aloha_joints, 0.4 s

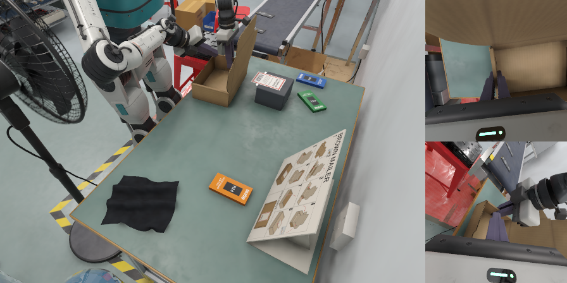R joints 46 39 -98 124 -4 -44 5, 357 47 832, 47 66 -58, 75 5 66, 0. L joints 57 31 -89 103 51 -79 72, 415 100 759, 14 -1 -99, -7 -100 0, 9. Torso joints 393. Base. Camera 664 -867 1390, -21 62 -75, 95 33 0
[1.003, 0.535, -1.551, 1.801, 0.893, -1.383, 1.254, 0.07, 0.800, 0.674, -1.711, 2.166, -0.068, -0.765, 0.082, 0.00, 0.393, 0.000, 0.000, 0.000]

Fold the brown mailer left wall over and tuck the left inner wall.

[1.002, 0.537, -1.551, 1.802, 0.892, -1.380, 1.254, 0.00, 0.539, 0.517, -1.586, 2.009, -0.413, -0.732, 0.255, 0.00, 0.393, 0.000, 0.000, 0.000]
